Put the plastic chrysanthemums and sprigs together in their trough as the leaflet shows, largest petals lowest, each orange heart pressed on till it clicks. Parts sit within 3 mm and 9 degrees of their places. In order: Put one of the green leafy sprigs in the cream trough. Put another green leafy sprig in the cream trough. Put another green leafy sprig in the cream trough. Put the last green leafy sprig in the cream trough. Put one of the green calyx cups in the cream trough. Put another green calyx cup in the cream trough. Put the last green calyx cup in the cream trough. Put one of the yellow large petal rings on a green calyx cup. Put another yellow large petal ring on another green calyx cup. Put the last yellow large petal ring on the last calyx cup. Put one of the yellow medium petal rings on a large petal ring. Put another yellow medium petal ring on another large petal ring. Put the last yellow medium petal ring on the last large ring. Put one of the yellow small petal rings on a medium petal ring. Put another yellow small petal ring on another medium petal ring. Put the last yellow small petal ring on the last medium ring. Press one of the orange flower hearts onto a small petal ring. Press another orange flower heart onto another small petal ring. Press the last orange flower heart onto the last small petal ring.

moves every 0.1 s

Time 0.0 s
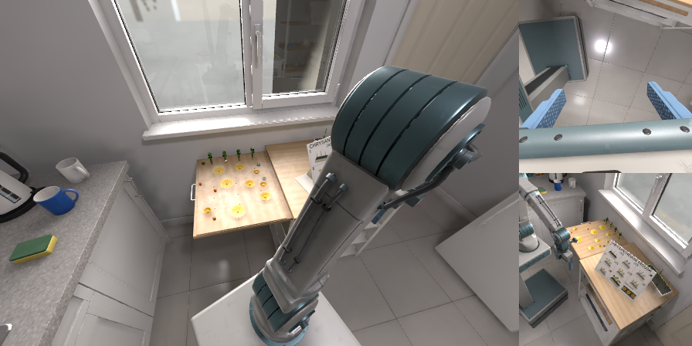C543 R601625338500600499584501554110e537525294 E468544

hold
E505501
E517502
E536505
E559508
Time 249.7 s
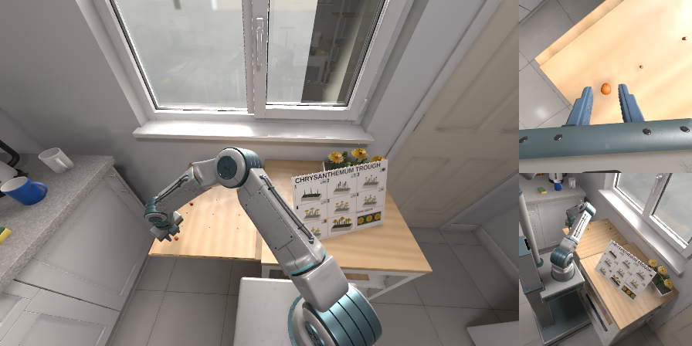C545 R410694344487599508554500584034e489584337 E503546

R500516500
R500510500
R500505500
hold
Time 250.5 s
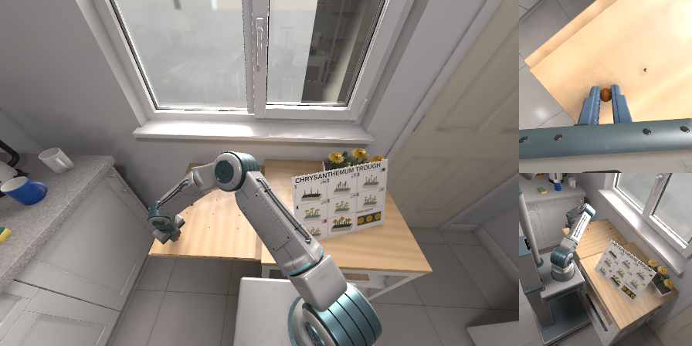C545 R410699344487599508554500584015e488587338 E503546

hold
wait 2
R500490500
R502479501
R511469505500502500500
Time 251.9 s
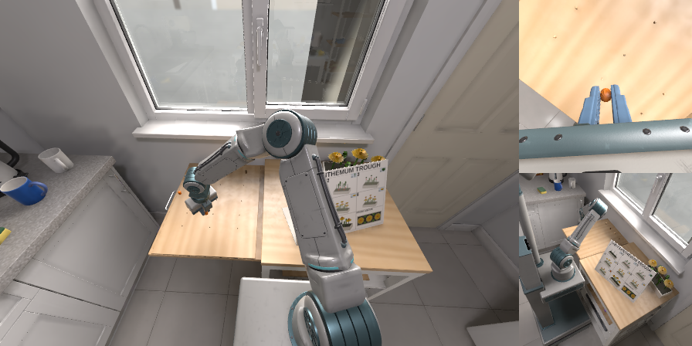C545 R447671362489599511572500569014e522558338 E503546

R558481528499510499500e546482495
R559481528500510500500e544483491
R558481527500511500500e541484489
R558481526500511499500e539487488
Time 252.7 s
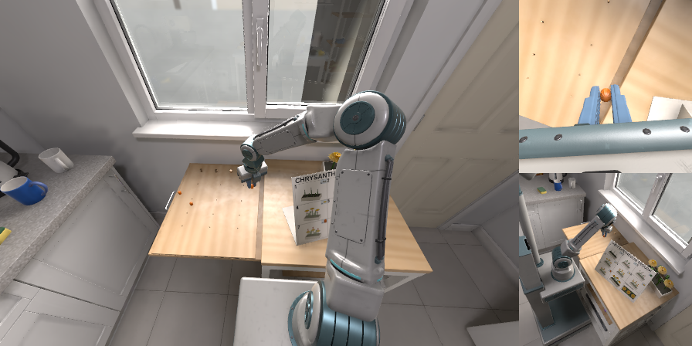C545 R496655385493599513590500544014e555547329 E503546

R558484528500510500500e530498490
R559485528500511499500e528501492
R559486528500511499500e525502493
R559487528500511500500e523504495
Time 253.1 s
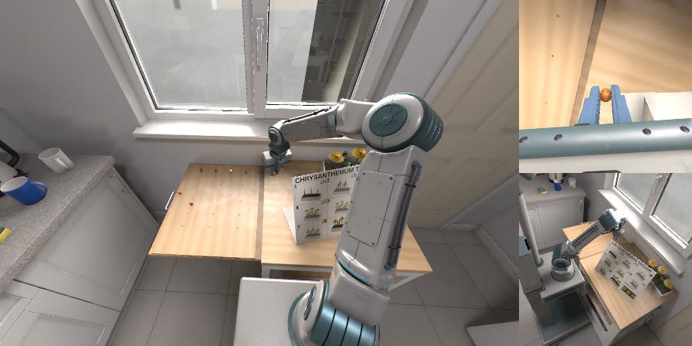C545 R521648397496599513596500529014e567547325 E503546

R559488529501511500500e522506497
R559488529501511500500e521509500
R559489529500511500500
R560490528500511500500
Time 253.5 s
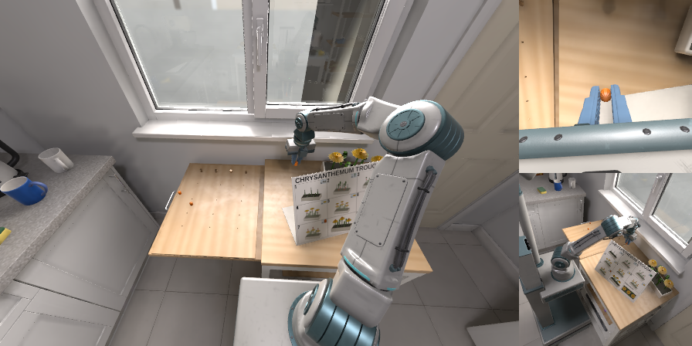C545 R546643410497599514599501514014e576551325 E503546

R560491529501511499500
R559491529501511499500
R559491529500511500500e516522512
R560492529500510500500e516527515
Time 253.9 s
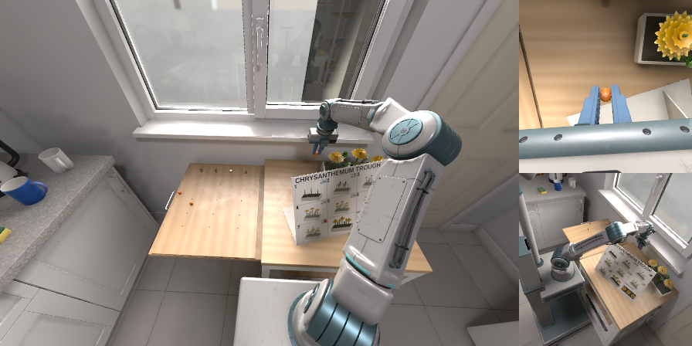C545 R571640422500599514600500497014e583558329 E503546

R560494529501510499500
R557499528501510499500
R551504526501510499500
R539515520501508500500
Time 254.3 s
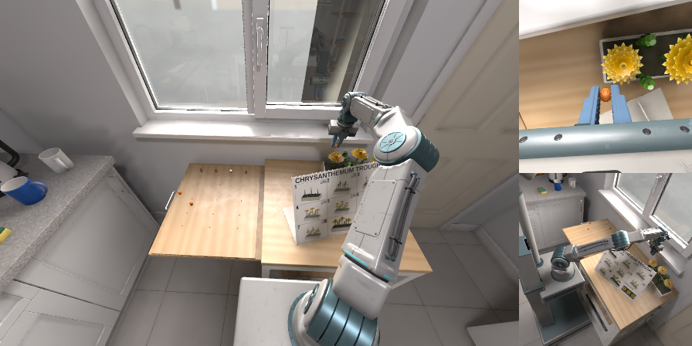C545 R595639433502599514599500483014e586572337 E503546

R525523513501505499500
R511524506
R503520502
R500511500500500500500
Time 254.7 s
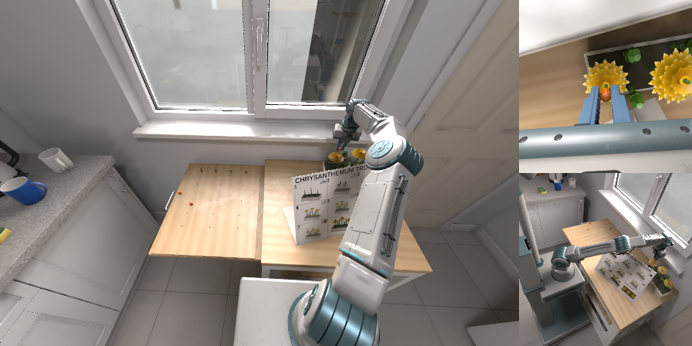C545 R602648437504599515598500479014e587580341 E503546

R500504500
hold
hold
R500500500
R500502500
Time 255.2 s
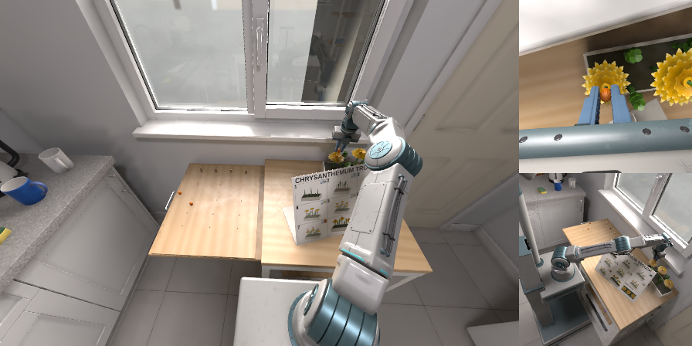C545 R602649437503599515598500479014e587580341 E503546

R500505500
R500506500
R500505500
R500504501
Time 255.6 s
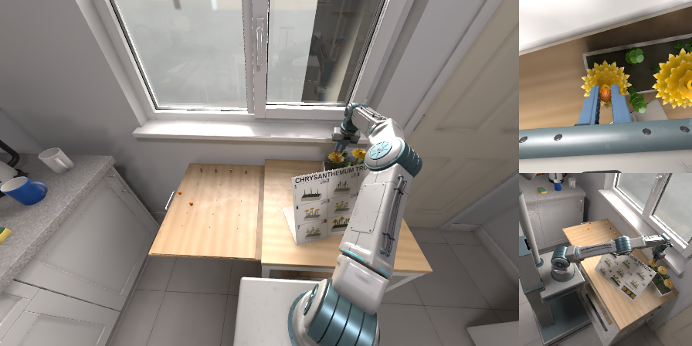C545 R602652437503599515598500479014e587581341 E503546

R500503502
hold
R500501500
R500502500
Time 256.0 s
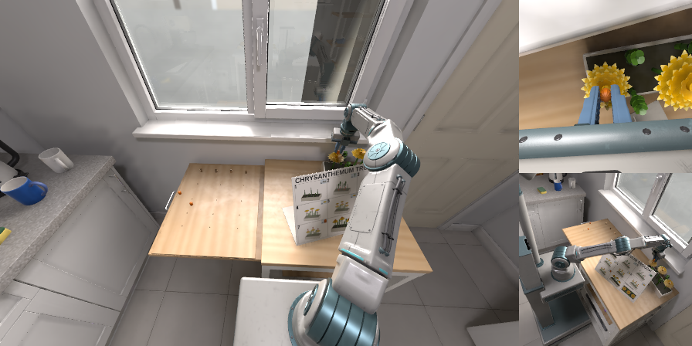C545 R602652437503599515598500479014e587582342 E503546

R500503500
R500504500
R500503500
hold
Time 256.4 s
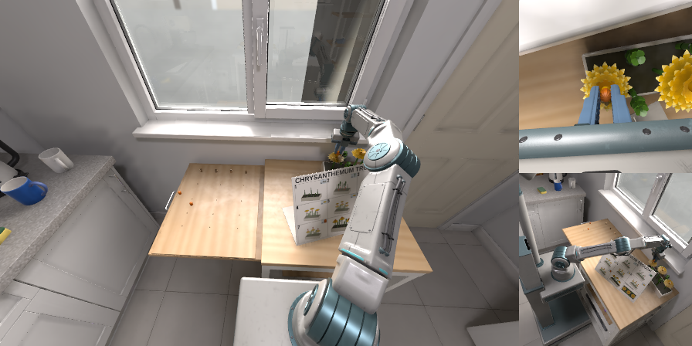C545 R602653437503599515598500479014e587582342 E503546

hold
hold
R500501500
R500504500
R500506500
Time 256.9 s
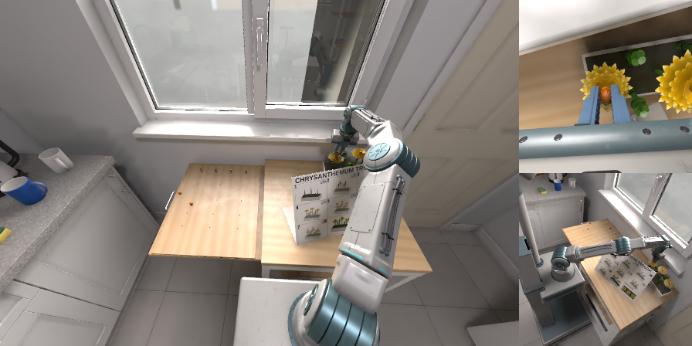C545 R602654437503599515598500479014e587582342 E503546

R500507500
R500510500
R500512500
R500514500
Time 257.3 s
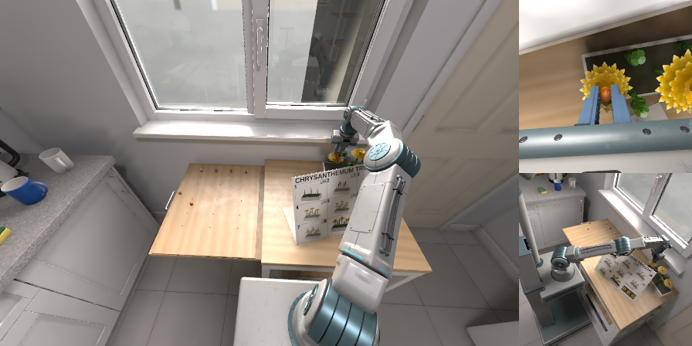C545 R602654438504599516598500478014e588582343 E503546

R500516501
R500501501
hold
hold
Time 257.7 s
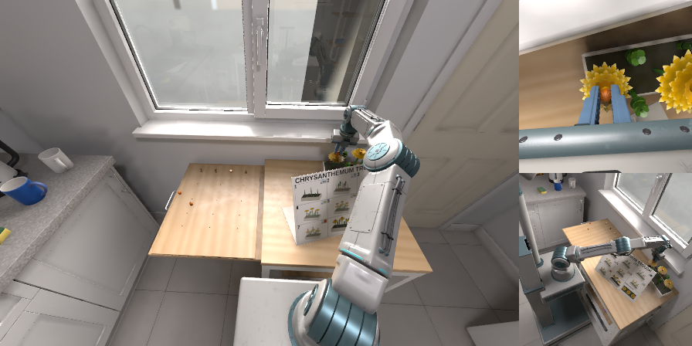C545 R602654437503599514598500478014e587582342 E503546

R500501501501500500500
hold
hold
R500500500
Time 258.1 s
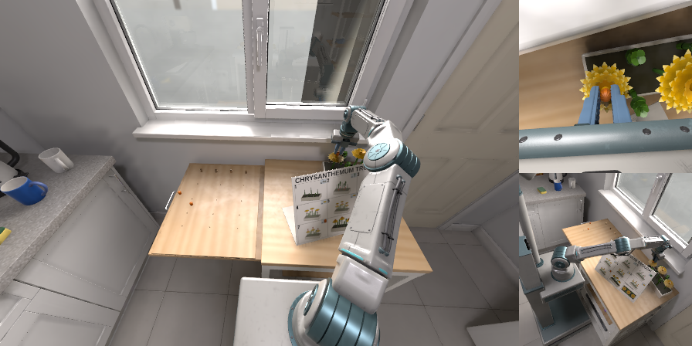C545 R602654437503599515598500478014e587582342 E503546

hold
hold
hold
R500500500500500500513
hold
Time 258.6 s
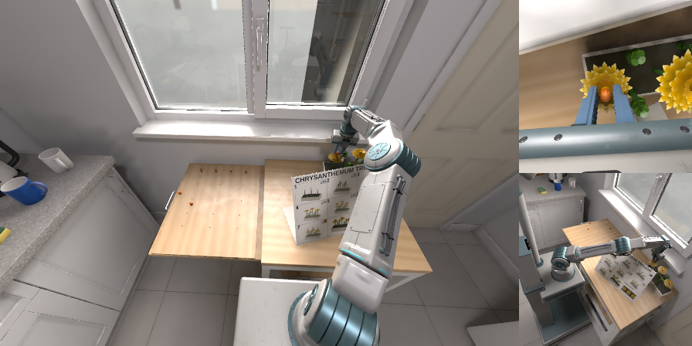C545 R602654437504599515598500478027e587582342 E503546

hold
R500500500
R500498500
R500490500
R498481500
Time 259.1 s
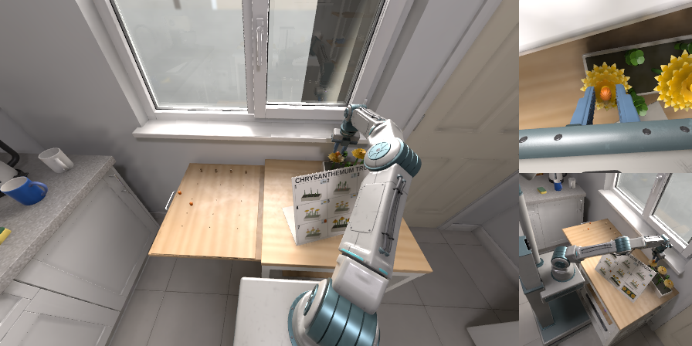C545 R602652437503599515598500478027e587581342 E503546

R491473499500499500500
R481472498501497500500
R465479495502495500500
R451488493503493500507
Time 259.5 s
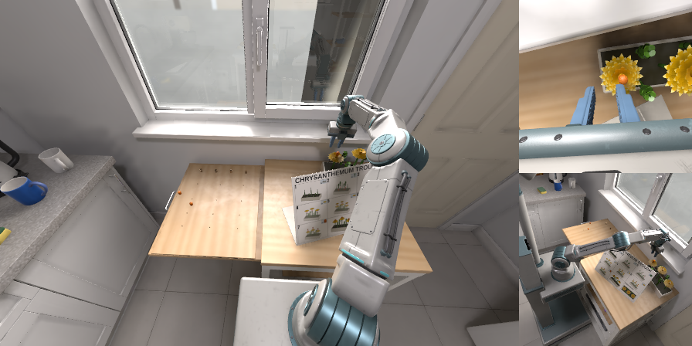C545 R591642436503598517599500484030e584573339 E503546

R440497493503491499500e488472488
R435503492503491499500e486477491
R434507492504491500500
R435507492504490501500
